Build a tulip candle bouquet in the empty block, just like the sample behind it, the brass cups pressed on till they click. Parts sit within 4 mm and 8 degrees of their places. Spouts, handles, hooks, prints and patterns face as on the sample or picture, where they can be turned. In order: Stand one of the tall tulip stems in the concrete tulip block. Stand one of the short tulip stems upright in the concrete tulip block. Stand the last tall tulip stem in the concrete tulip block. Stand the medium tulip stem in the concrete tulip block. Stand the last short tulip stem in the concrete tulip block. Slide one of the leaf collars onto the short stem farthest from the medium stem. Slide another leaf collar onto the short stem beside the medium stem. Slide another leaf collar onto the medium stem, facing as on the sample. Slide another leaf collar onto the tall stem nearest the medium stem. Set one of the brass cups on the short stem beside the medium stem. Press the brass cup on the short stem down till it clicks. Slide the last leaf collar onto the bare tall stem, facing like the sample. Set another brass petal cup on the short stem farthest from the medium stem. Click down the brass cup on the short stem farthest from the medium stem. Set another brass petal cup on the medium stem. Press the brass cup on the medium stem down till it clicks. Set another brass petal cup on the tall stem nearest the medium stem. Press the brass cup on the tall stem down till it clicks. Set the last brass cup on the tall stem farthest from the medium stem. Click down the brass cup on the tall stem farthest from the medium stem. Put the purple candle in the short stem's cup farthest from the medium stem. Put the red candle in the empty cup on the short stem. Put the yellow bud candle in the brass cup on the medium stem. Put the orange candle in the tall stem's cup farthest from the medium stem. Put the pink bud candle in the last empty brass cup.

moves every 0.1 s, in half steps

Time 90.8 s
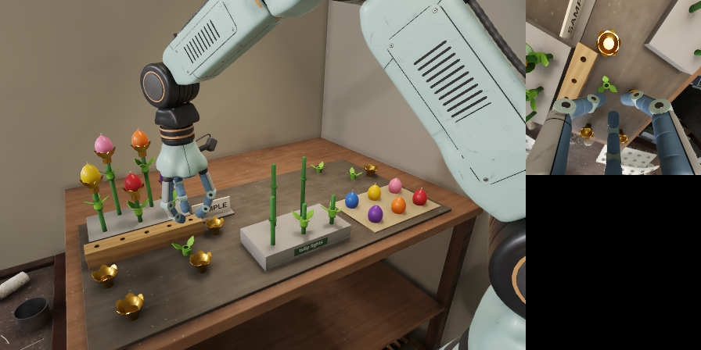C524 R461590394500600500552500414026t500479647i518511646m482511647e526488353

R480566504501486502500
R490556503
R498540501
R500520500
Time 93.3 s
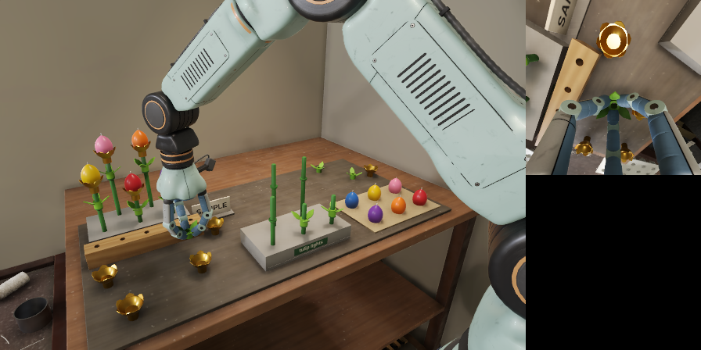C524 R461598395500600501546501411011t500487646i513507646m489506646e524491355

R525458496500536500500
R523468497500536500500
R521472498500536500500
R519476497499538498500
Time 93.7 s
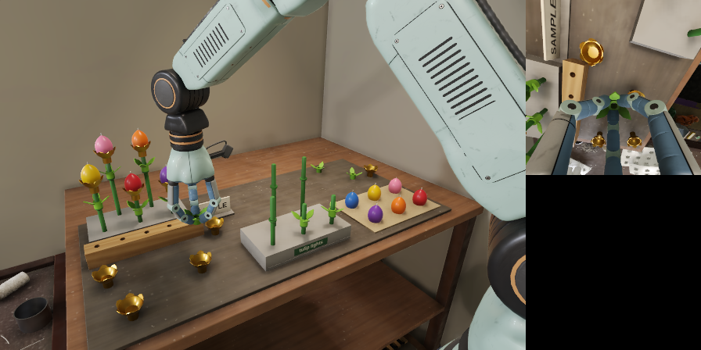C524 R466590394499600501520501402011t500487646i513507646m489506646e530485352

R519478497499538498500
R518478500500536500500m514493492
R518480500500536500500
R517482498500538500500
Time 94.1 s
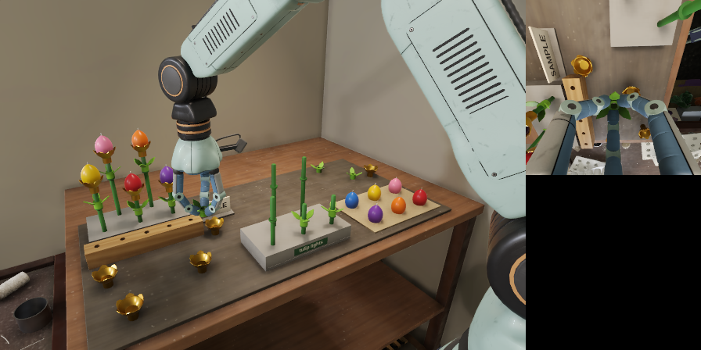C524 R470586394500600501492501400011t500487646i513507646m489506646e534482350

R517482498500538500500
R517482498500536500500
R517484498499536498500
R515486499499538498500
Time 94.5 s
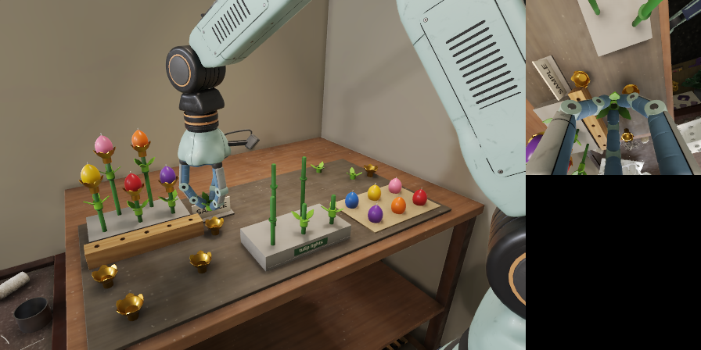C524 R474582393500600501464501407011t500487646i513507646m489506646e537480348

R513486500500536500500
R515486499500536500500
R516486496500538500500
R514486497500538500500
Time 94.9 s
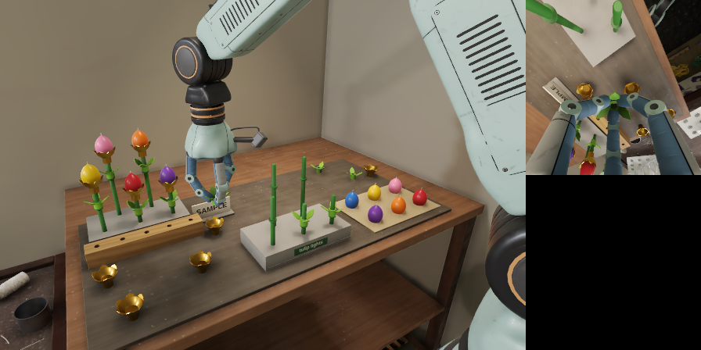C524 R477579393500600501439501421011t500487646i513507646m489506646e540478347

R515486499500536500500
R515486499500536500500
R515486499500538500500
R515488499500536500500
